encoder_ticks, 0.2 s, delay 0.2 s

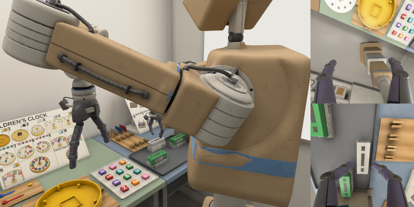R joints 77 42 -97 45 -71 3 119, 443 -479 92, 0 -1 -100, 91 -42 0, 45, tips 0 -31 146, 0 31 147. L joints 118 23 -100 105 -84 25 -98, 367 180 339, 0 0 -100, 0 -100 0, 126, tips 0 75 146, 0 -74 147. Torso joints 666. Base. Camera -21 637 636, 37 -88 -29, -93 -37 -3
2919,2525,945,2565,1234,2086,3405,45,0,-31,146,0,31,147,3393,2305,905,3244,1094,2333,928,126,0,75,146,0,-74,147,666,0,0,2048

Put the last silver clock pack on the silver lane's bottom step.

2900,2501,936,2513,1259,2106,3383,45,0,-31,146,0,31,147,3393,2305,905,3244,1094,2333,928,126,0,75,146,0,-74,147,666,0,0,2048
